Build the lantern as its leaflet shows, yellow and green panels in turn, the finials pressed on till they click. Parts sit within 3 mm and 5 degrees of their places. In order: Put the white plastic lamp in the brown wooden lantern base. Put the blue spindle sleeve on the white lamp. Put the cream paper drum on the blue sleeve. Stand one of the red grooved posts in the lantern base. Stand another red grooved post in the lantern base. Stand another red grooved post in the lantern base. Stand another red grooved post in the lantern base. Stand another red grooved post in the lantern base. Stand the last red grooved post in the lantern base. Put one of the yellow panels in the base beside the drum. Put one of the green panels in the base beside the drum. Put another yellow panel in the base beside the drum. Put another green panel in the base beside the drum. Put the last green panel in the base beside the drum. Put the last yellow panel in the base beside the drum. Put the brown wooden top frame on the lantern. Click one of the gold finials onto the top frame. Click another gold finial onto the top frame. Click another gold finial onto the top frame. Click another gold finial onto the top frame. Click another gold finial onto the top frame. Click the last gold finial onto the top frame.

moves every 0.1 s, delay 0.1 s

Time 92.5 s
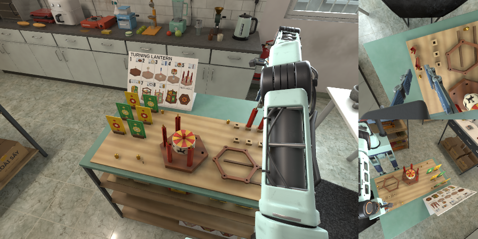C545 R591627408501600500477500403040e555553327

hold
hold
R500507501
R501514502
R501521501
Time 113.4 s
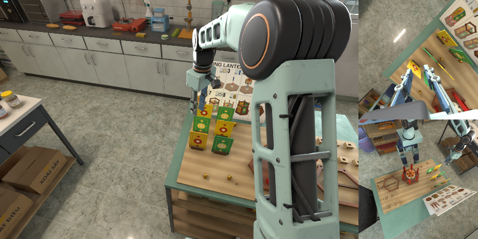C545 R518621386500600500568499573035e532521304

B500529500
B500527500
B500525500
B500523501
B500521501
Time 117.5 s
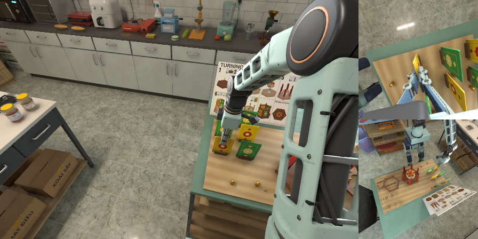C545 R547650367500600501523499597003e548520302

hold
R499500498499500500500
hold
hold
R500491498
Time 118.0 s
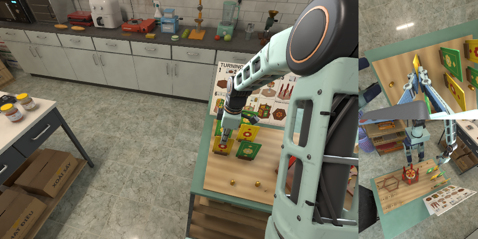C545 R547650367501600502523498597003e548519302

R500482498
R499477498499500500500
R499474499
R501462499
R503449498
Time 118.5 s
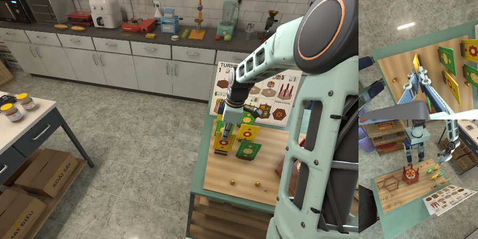C545 R547639367501600501523499597003e547514295

R508443495
R516444491
R532460481
R547477472
R553487468
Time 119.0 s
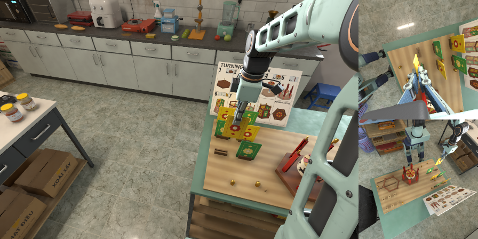C545 R558613361501600501523499597003e549506279

R555489466
R555489466
R555489467500500500500
R555489467
R555490467
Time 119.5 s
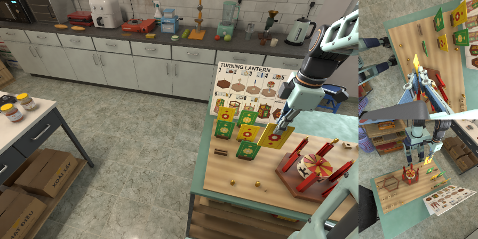C545 R588606343500600501523499597003e552503268

R555489467
R554489467
R554490467
R551492469
R538503477
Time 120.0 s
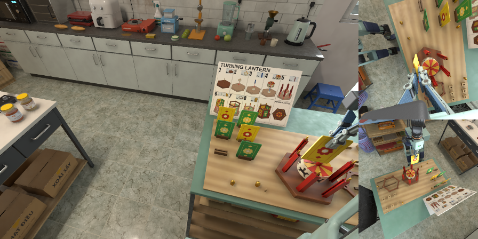C545 R618600325500600501523499597003e559504266

R522514487
R510512495500500499500
hold
hold
hold
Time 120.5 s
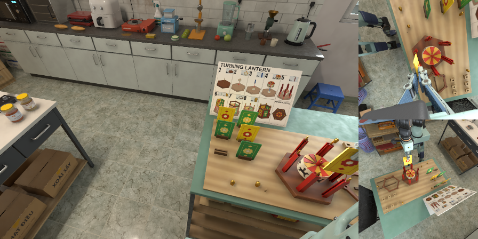C545 R627604320500600501523499597003e562505267

hold
hold
R500501499
R501502498
R502503496499500500500
R502504496
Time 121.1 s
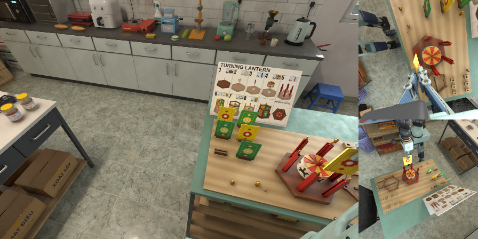C545 R627604319500600501523499597003e562505267

R501505498
R500506500
R499506500
R500506500
R500505500
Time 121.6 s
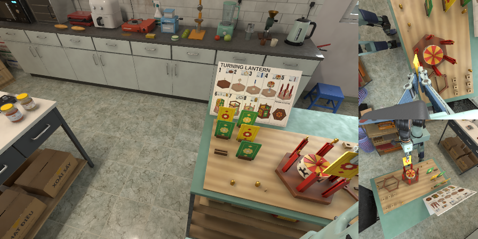C545 R627607318500600500523500597003e563505268

R500505500
R500506500
R500506500
R500506500
R500505500
